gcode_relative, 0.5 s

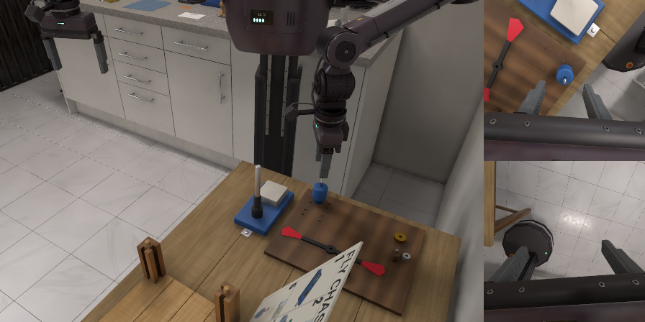R 414 -428 1125, 0 0 -100, 0 -100 0, 110. L 442 160 930, 0 0 -100, -99 -16 0, 56. Base. Camera 1183 109 1480, -79 -15 -60, -18 98 -1

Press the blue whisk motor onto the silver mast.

T1 G91 G1 X0.3 Y-0.6 Z-0.3
T2 G91 G1 X-2.6 Y4.5 Z-8.4
